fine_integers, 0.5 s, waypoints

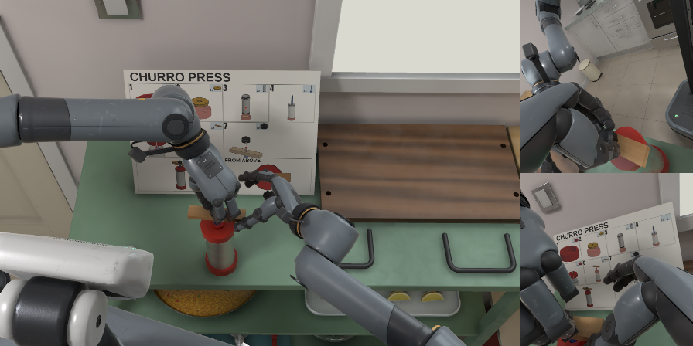R 505 14 206, -15 80 -58, 98 19 0, 87, tips 16 -4 124, 28 99 125, 6 99 125, -13 40 66. L 461 60 230, 0 -1 -100, 45 89 0, 18, tips 18 -30 123, 25 -62 124, 6 -66 125, -14 -43 56. Base. Camera -59 -193 1223, 52 16 -84, 31 -95 0
50545,1446,20644,-14682,-17750,-7572,8702,1649,-448,12405,2837,9906,12466,560,9902,12451,-1312,4031,6626,46057,6007,22957,7217,30536,-89,1755,1752,-2969,12302,2488,-6188,12362,560,-6562,12453,-1354,-4258,5631,0,0,0

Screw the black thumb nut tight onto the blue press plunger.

50692,1306,20537,-14684,-17727,-7575,8743,1668,-416,12389,2842,9904,12468,560,9873,12495,-1337,4051,6547,46209,5821,22954,7205,30546,-75,222,1674,-4859,11706,2492,-5525,12164,560,-5433,11987,-1334,-4268,5632,-4,0,-5
